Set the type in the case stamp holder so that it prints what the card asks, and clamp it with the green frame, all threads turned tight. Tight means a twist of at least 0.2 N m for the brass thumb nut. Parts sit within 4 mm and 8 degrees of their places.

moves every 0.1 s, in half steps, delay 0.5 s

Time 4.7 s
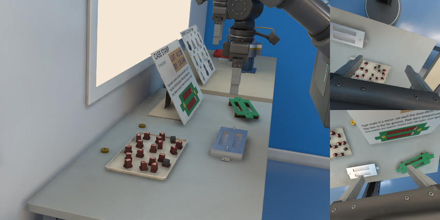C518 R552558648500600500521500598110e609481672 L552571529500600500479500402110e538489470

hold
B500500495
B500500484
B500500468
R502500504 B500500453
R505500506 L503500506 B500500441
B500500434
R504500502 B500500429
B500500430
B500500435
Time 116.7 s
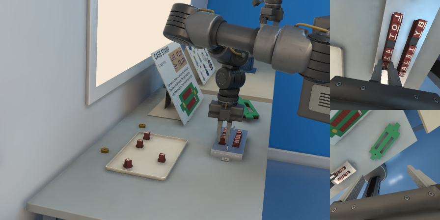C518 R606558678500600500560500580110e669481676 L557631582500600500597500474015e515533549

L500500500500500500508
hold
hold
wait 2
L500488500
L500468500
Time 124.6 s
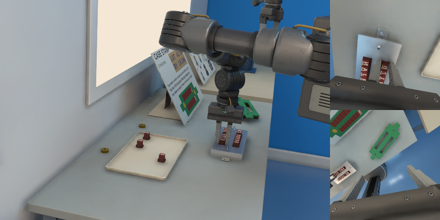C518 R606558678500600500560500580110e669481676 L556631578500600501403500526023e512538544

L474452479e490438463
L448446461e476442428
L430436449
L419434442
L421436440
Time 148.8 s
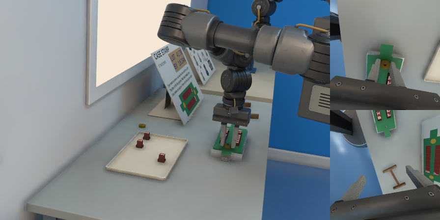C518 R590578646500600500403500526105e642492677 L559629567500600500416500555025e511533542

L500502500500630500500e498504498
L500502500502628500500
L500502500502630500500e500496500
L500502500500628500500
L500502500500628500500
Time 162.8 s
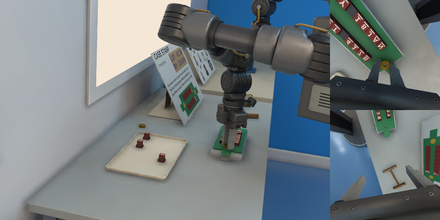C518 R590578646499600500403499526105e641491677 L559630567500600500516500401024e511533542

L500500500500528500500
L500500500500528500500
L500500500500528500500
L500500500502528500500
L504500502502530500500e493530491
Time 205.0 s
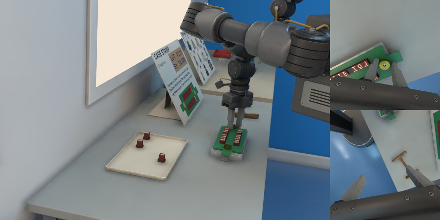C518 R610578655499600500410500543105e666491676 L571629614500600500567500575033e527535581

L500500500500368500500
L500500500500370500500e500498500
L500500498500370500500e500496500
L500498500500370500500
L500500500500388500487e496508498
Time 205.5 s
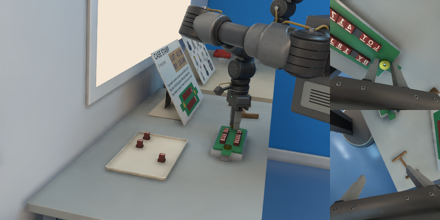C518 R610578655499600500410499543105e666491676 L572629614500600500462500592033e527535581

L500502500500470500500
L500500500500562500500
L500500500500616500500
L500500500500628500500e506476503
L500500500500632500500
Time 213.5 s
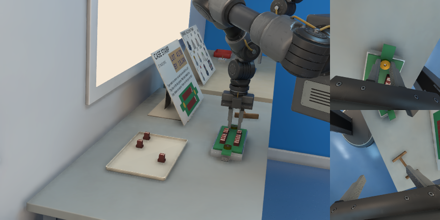C518 R610578654499600500410500543105e666491676 L572630614500600499589500455024e537518586

L502500502500630500500
L502500502500630500500
L502500502500630500500
L500500502500576500510
L500500500500480500509
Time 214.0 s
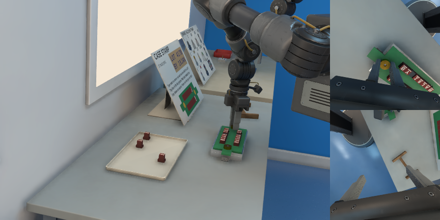C518 R610578654499600500410500543105e666491676 L571630614499600500499500400024e537518586

L500500500500404500500
L500500500500374500500
L500500500500370500500
L500500500500370500500e479522492
L500500500500370500500
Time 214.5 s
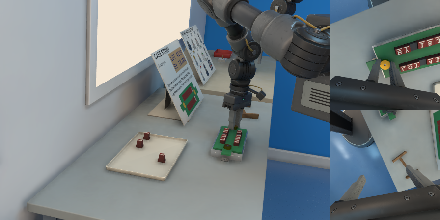C518 R610578654499600500410500543105e666491676 L572630614499600500435499424030e539516586

L500500500500370500500
L500500498500370500500
L500500498500370500500e489520495
L500500498500370500500
L502500500500370500500
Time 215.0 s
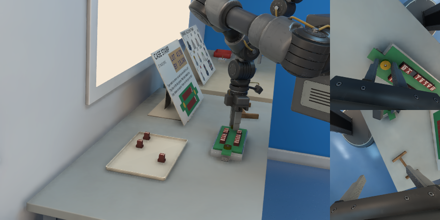C518 R610578654499600500410500543105e666491676 L572630614500600500538500408033e534522585

L500500500498370500500
L500500500498370500500
L500500500500372500500e494520497
L500500500500370502500
L500500500500370502500
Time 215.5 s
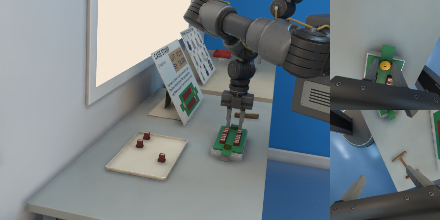C518 R610578654499600500410500543105e666491676 L572630614500600500600500494033e530528583

L502500500500370500500
L500500500500368500500e494512497
L498500500500370500500e500498500
L500500500500372500500
L502500500500372500500e502498502
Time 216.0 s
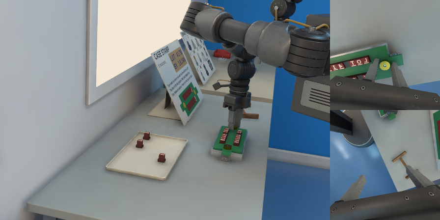C518 R610578654499600500410500543105e666491676 L572630614500600500549500587033e528534582

L502500500500370498500e504494502
L500498500500370500500
L500500498498370500500e498500500
L500500498500370500500e502494502
L500500500500424500487
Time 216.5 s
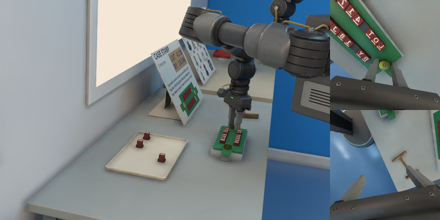C518 R610578655500600500410500543105e666491676 L572630614500600501442499582033e527537581

L500500500500518500500
L500500500500596498500
L500500500500626500500e509476505
L500500500500630500500
L498500500500630500500
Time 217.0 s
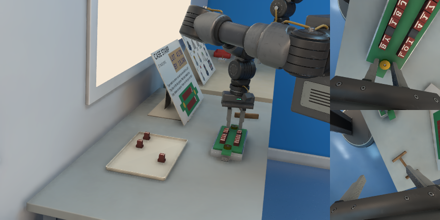C518 R610578655499600500410500543105e666491676 L572630614499600500400499494033e528535582

L498500500500630500500e508472503
L498500500500630500500
L498500500500630500500
L498500500502630500500e513472505
L498500502502630500500
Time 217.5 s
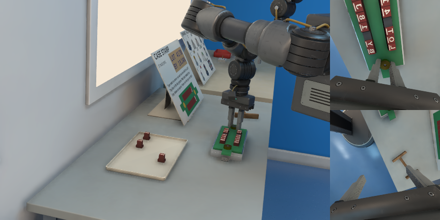C518 R610578654499600500410500543105e666491676 L572630614500600500439500579024e529531582

L498500502502632500500
L498500502502632500500
L498500502502630500500e521472508
L498500502502630500500
L498500502502630500500
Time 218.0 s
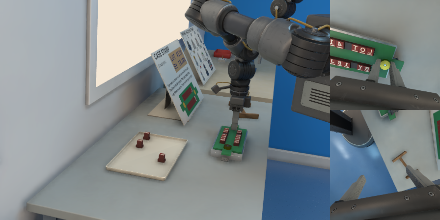C518 R610578654499600500410499543105e666491676 L572630614501600500544500590024e532524584

L498500502502630500500e508494503
L500500502502630500500
L500500502502630500500e496506498
L500500502502630500500
L500500502502628500500e496506498
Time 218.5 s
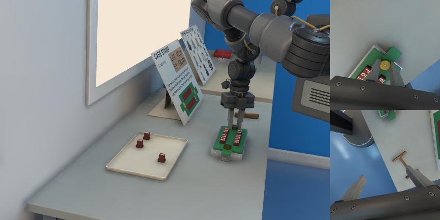C518 R610578654499600500410500543105e666491676 L572630614500600499600500498024e537518585

L500500502502630500500
L500500502500630500500e498502500
L500500502500630500500e498504500
L500500502500630500500
L500500502500630500500
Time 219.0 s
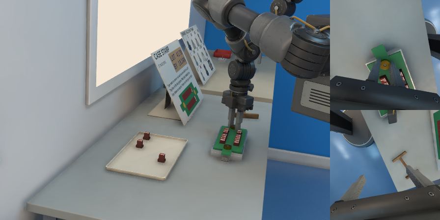C518 R610578654500600500410500543105e666491676 L571630614500600500542500409024e537518586

L500500502500604500500
L500500500500556500500
L500500500500518500500
hold
hold
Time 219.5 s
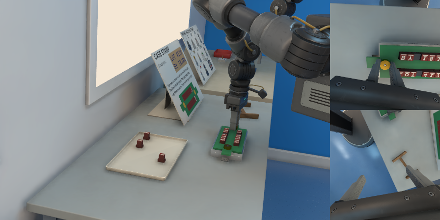C518 R610578654500600500410500543105e666491676 L571631614500600500437499422024e538517586

L500500500500450500510
L500500500500400500509
L500500500500372500500e481522494
L500500500500370500500
L500500500500370500500
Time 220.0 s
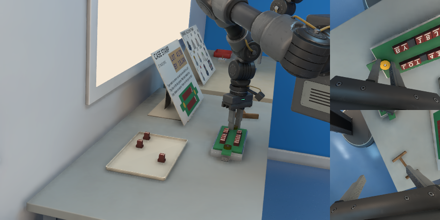C518 R610578654500600500410500543105e666491676 L572631614499600500420499440024e539516586

L500500500500370500500
L500500500500370500500
L502500500500372500500e487520495
L502500498500370500500
L502500498500370500500
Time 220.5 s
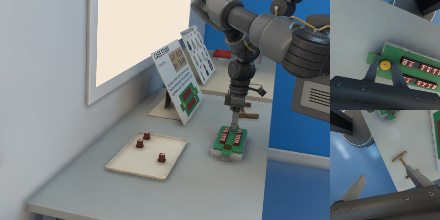C518 R610578655499600500410500543105e666491676 L571630614500600500506500400033e535521585

L500500500500370500500
L498500500498370500500
L500500500498372500500e496520498
L500500500500370500500
L502500500500370502500
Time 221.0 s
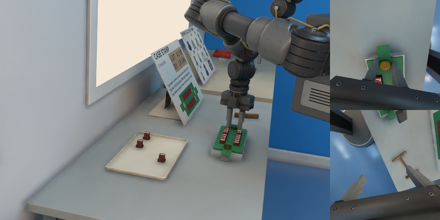C518 R610578655499600500410500543105e666491676 L572630614500600500592500462033e531528583

L500500498500370500500
L500500500500370500500
L498500500500370500500e498504498
L500500500498372500500e504492504
L502500500498370500500
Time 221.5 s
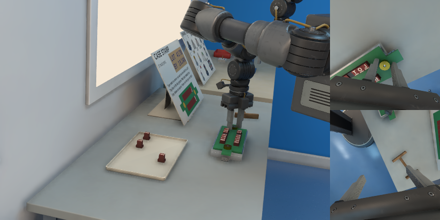C518 R610578655499600500410500543105e666491676 L572630614500600500575500567033e528534582

L502500500500368500500e504498502
L500500500500370500500e504498502
L498500500500370500500
L500500500500372500500e502496502
L500500498500370500500e504496502
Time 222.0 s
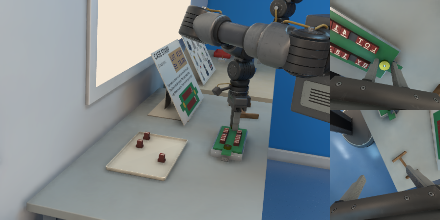C518 R610578655499600500410500543105e666491676 L572630614500600500472500596033e527537581

L500500500500386500484
L502500500500468498500e498500498
L500500500500562500500
L500500500500618500500
L500500500500628500500
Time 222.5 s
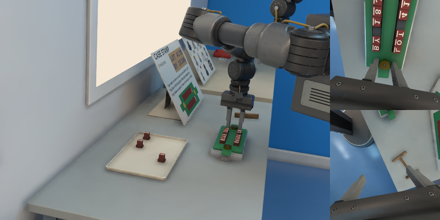C518 R610578654500600500410500543105e666491676 L571630614499600501401499517033e528536582

L498500500500628500500e506472503
L498500500500630500500
L498500500500632500500
L500500502502632500504e511474505
L500500502502630500500
